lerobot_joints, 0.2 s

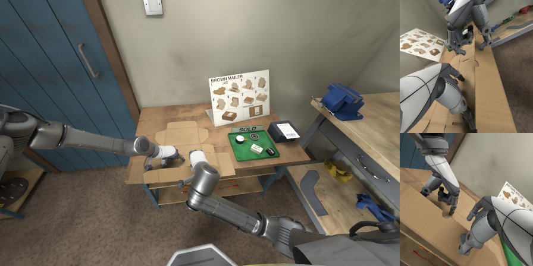R joints 11 16 -54 118 -26 -82 57, 513 -50 56, 27 1 -96, 96 3 27, 22, tips 16 25 122, 17 80 123, 7 47 80, -11 44 71. L joints 78 43 -118 90 -47 5 129, 561 56 13, 1 -2 -100, -35 94 -2, 73, tips 9 10 131, 16 -112 134, 7 -47 80, -11 -44 72. Torso joints 672. Base. Head -9 46. Camera 132 -13 672, 69 -12 -72, -16 -99 0
{"right_j1.pos": 11.1, "right_j2.pos": 16.2, "right_j3.pos": -53.6, "right_j4.pos": 118.1, "right_j5.pos": -25.7, "right_j6.pos": -81.7, "right_j7.pos": 56.8, "right_grip.pos": 21, "right_thumb_x.pos": 15.6, "right_thumb_y.pos": 25.4, "right_thumb_z.pos": 122.1, "right_index_x.pos": 16.9, "right_index_y.pos": 80.1, "right_index_z.pos": 123.2, "right_middle_x.pos": 6.9, "right_middle_y.pos": 46.9, "right_middle_z.pos": 80.0, "right_ring_x.pos": -11.1, "right_ring_y.pos": 43.9, "right_ring_z.pos": 71.3, "left_j1.pos": 78.2, "left_j2.pos": 43.4, "left_j3.pos": -118.3, "left_j4.pos": 89.6, "left_j5.pos": -47.0, "left_j6.pos": 4.5, "left_j7.pos": 128.7, "left_grip.pos": 70, "left_thumb_x.pos": 9.0, "left_thumb_y.pos": 9.7, "left_thumb_z.pos": 131.1, "left_index_x.pos": 16.2, "left_index_y.pos": -112.2, "left_index_z.pos": 133.8, "left_middle_x.pos": 6.7, "left_middle_y.pos": -46.9, "left_middle_z.pos": 80.4, "left_ring_x.pos": -10.8, "left_ring_y.pos": -43.9, "left_ring_z.pos": 71.6, "t1.pos": 671.8, "forward.pos": 0.0, "left.pos": 0.0, "turn_left.pos": 0.0, "pan.pos": -9.5, "tilt.pos": 45.8}

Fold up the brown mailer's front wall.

{"right_j1.pos": 9.3, "right_j2.pos": 20.2, "right_j3.pos": -55.6, "right_j4.pos": 126.7, "right_j5.pos": -23.7, "right_j6.pos": -82.4, "right_j7.pos": 52.9, "right_grip.pos": 20, "right_thumb_x.pos": 15.5, "right_thumb_y.pos": 26.4, "right_thumb_z.pos": 121.1, "right_index_x.pos": 16.6, "right_index_y.pos": 80.3, "right_index_z.pos": 122.9, "right_middle_x.pos": 6.8, "right_middle_y.pos": 46.9, "right_middle_z.pos": 79.8, "right_ring_x.pos": -11.1, "right_ring_y.pos": 43.9, "right_ring_z.pos": 71.4, "left_j1.pos": 77.3, "left_j2.pos": 42.8, "left_j3.pos": -118.3, "left_j4.pos": 88.4, "left_j5.pos": -47.0, "left_j6.pos": 5.5, "left_j7.pos": 128.1, "left_grip.pos": 67, "left_thumb_x.pos": 9.0, "left_thumb_y.pos": 11.9, "left_thumb_z.pos": 131.2, "left_index_x.pos": 19.2, "left_index_y.pos": -101.2, "left_index_z.pos": 136.8, "left_middle_x.pos": 6.8, "left_middle_y.pos": -46.9, "left_middle_z.pos": 80.4, "left_ring_x.pos": -10.8, "left_ring_y.pos": -43.9, "left_ring_z.pos": 71.7, "t1.pos": 671.3, "forward.pos": 0.0, "left.pos": 0.0, "turn_left.pos": 0.0, "pan.pos": -9.5, "tilt.pos": 45.8}
